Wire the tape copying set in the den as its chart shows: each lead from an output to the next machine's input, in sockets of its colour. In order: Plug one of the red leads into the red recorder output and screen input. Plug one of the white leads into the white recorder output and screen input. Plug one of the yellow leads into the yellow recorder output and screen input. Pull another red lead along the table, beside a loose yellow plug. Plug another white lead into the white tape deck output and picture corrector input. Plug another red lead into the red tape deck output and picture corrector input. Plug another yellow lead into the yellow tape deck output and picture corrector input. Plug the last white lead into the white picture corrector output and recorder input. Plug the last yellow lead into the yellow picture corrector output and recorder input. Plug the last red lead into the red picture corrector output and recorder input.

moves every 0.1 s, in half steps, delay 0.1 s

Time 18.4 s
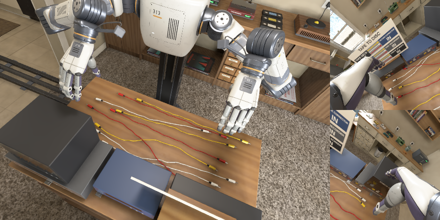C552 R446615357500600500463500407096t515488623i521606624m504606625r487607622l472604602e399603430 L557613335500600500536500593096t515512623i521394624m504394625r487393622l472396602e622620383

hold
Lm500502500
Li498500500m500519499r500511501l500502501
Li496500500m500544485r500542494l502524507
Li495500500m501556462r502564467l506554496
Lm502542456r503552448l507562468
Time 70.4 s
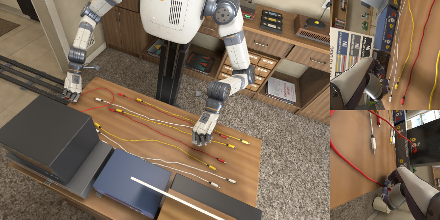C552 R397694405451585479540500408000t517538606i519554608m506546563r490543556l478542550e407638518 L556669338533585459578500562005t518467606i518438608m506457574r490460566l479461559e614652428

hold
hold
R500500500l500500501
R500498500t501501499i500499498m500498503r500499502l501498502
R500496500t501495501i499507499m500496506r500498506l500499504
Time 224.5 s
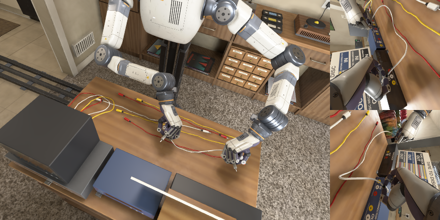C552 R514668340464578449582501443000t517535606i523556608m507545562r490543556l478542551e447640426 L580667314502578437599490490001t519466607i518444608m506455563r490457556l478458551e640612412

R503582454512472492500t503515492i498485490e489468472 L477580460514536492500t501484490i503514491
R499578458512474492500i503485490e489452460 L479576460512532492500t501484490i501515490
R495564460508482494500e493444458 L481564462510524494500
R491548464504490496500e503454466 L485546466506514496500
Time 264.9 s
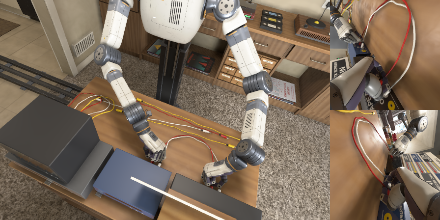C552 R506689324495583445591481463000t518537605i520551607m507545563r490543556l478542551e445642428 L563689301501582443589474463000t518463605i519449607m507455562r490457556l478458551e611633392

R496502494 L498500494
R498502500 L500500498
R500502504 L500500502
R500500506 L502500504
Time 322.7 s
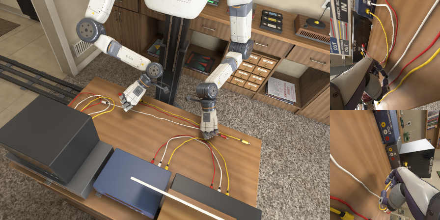C552 R469681392447583519467500406010t517529607i518564608m507544574r490540566l479539560e430618440 L575691362556582492535485592001t517465606i518443608m506455563r490458556l478459552e606629452

L563498461492500502500
L567500463490498502500
L569500463490498504500
L567502465492496504500
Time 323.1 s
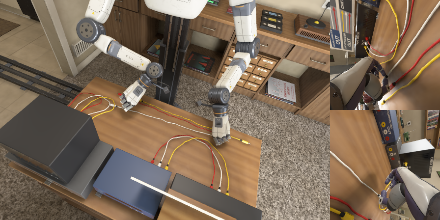C552 R469681392447583519467500406010t517529607i518564608m507544574r490540566l479539560e430618440 L588691355555582488535490593001t517465606i518443608m506455562r490457555l478458551e613626450

L561502467494496502500e528482483
L551506473496498502500
L542508477
L536512481498500500500
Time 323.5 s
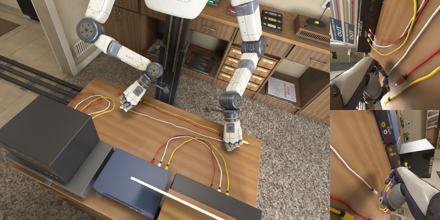C552 R469681392447583519467500406010t517529607i518564608m507544574r490540566l479539560e430618440 L600692348554583486534494594001t517466606i518443608m506455562r490457555l478458551e619622447

L530514485498500500500
L524512490
hold
hold
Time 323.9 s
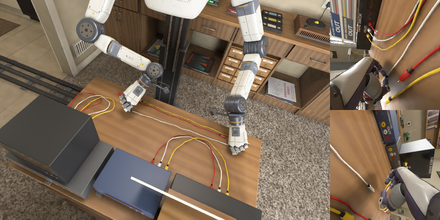C552 R469681392447583519467500406010t517529607i518564608m507544574r490540566l479539560e430618440 L605694346554583485534495594001t517465606i518443608m506455562r490457555l478458551e620621445

hold
R502522504500496500500 Lt501494497i501505497
R502546506500492500500 Lt500498499i500502499
R502560508500492500500 L500502500498500500500t500501500i500499500
R502558506500494500500 L500504500496502502500t500504501i500497500
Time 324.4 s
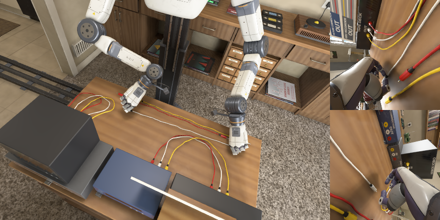C552 R469686393446583517470500405010t517529607i518564608m507544574r490540566l479539560e431620441 L605694346554583485534495594001t517466606i518443608m506455562r490457555l478458551e620621446

R502546504 L500504502494502502500t500506501i499494500
R500530502 L502504502492502502500t500507502i499493500m500501505r500502504l500502503
R500514500 L500504502494502502500t500502499m500501506l500501503
Lt500499499i500498500m500499507r500502507l501502506
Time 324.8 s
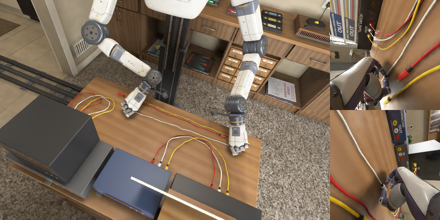C552 R470694393446583516472500404010t517529607i518564608m507544574r490540566l479539560e433622443 L605694346553583482535498594009t517471607i518438608m506455563r490457556l478458551e619622447

Lm500500506l501501503
Lm500500505r500500503l501502504
L500500500m500501504r500500502l501501503
Lr500500502
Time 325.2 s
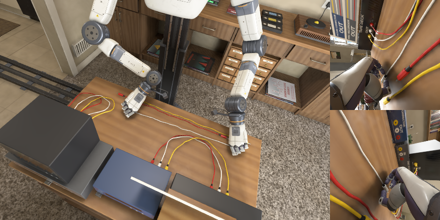C552 R470695393446583516472500404010t517529607i518564608m507544574r490540566l479539560e433622443 L605695346552583480535500593009t517470606i518436608m506456573r490459563l479461558e619622448

Lr500500502l500500502
R502500500 Lr500500502
hold
Lr500501501
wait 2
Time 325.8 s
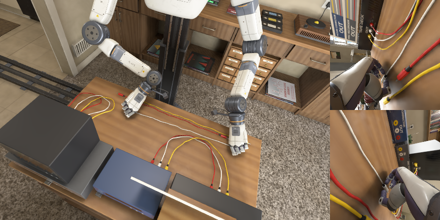C552 R470695393446583516472500404010t517529607i518564608m507544574r490540566l479539560e433622443 L605695346552583480535500593009t517470606i518436608m506456574r490460566l479461560e619622448

R502502498
R504502498 Li499500500
hold
Ri500501500
Li500501500
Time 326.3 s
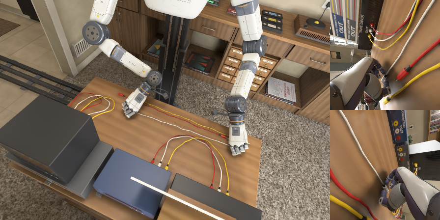C552 R470695393446583516472500404010t517529607i518565607m507544574r490540566l479539560e434622443 L605695346552583480535500593008t517470606i518436608m506456574r490460566l479461560e619622448

Li500501500
Li500501500
Rt500505500i500496501 Lt500495500i500505500
hold
Ri501495500 Li501505500
Ri501495500 Li501505500
Ri501495500 Lt500499500i501505500
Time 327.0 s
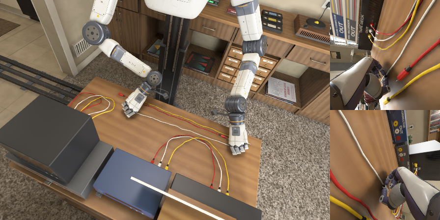C552 R470695393446583516472500404003t517534607i518560608m507544574r490540566l479539560e434622442 L605695346552583480536500593001t517465607i518441608m506456574r490460566l479461560e619622448

Rt500497500i500495500 Lt500500498i500503498
Rt501500499i500498499 Lt501494495i501507495m500500498r500500498l500499498
Rt501507496i501494496m500500498r500501498l500500498 Lt502488492i502511492m500500497r500500497l501500497
Rt502514492i502490493m500500497r500500497 Lt502490495i502508495m500500497l501499497
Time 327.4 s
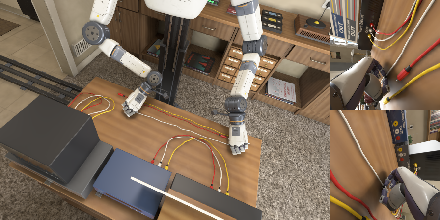C552 R470695393446583516472500404003t517533606i519557607m507544574r490540566l479539560e434622442 L605695346552583481535500593001t517466606i519443607m506456573r490460565l478461559e619622448

Rm500500497l501500497 Lt501495498i501505498m500500497r500500497l501499497
Rt501507497i501494497m500500497r500500497 Lm500500497r500500497
Rt501505498i501495498m500500497r500500497l501501497 Lm500500497l500500498
Rt501506497i501495497m500500497 Lt500493497i501507497m500500497r500500497l500500498
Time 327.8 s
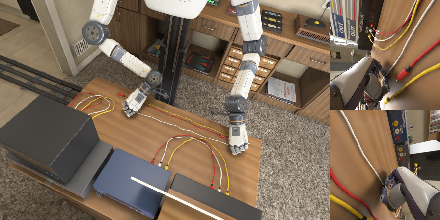C552 R470695393446583516472500404001t518534606i519557607m507544570r490540562l479539556e434622443 L605695346552583480536500593001t518466606i519443608m507456568r490460561l479460555e619622448

Rt501507496i501493496m500500497r500500497l500500498
Rt501509495i502492495m500500497l500500498 Lm500500497r500499497l500499498
R500498500t500505498i501495498m500500497r500501497l500500498 L498498498
R502478496500496502500m500500497l500501498e492490490 L490478500500504498500
